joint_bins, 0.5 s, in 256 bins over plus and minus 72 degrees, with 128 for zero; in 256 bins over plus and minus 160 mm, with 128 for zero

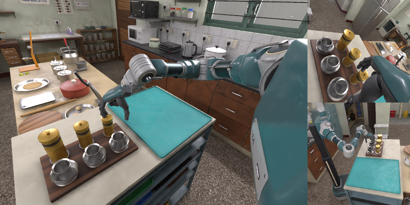R joints 55 51 -61 121 -135 76 -131, 514 -107 196, 0 1 -100, 97 26 0, 73, tips 15 3 124, 24 91 126, 6 91 125, -10 40 66, -21 39 60. Torso joints 839. Base. Camera 207 234 559, 33 -76 -56, -90 -43 5

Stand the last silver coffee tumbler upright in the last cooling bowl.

done
